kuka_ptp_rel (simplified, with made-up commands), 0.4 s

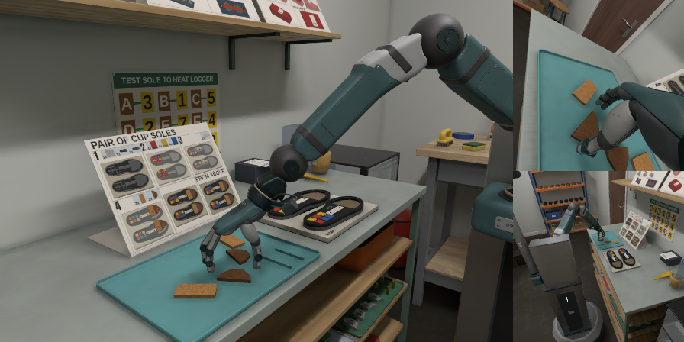R joints 45 45 91 7 1, 534 -447 40, 1 1 -100, 70 -72 0, 78, tips 16 0 124, 24 93 125, 7 94 125. Torso joints 630. Base. Camera 1037 54 422, -73 -64 -25, -66 75 0

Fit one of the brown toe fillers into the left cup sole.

PTP_REL {A1 0.04, A2 1.91, A3 0.60, A4 -3.01, A5 -0.46}
GRIP(58.0)
SET_thumb({thumb_x 0.0, thumb_y 13.3, thumb_z 0.0})
SET_index({index_x -0.1, index_y -13.2, index_z 0.0})
SET_middle({middle_x 0.0, middle_y -12.7, middle_z 0.0})
